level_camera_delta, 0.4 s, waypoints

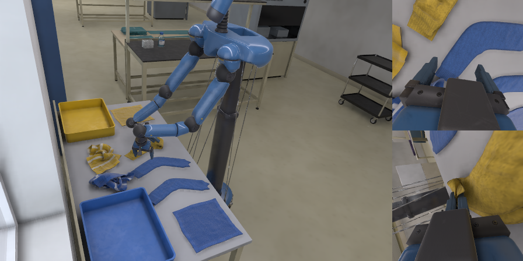R -146 1189 1671, 85 50 -19, -51 86 -2, 8. L -204 1124 1419, 8 96 25, 99 -4 -17, 94. Base. Camera 2045, 6 54 84, 99 -11 0

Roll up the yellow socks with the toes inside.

R495495500500500504516 L500500500 B500500500
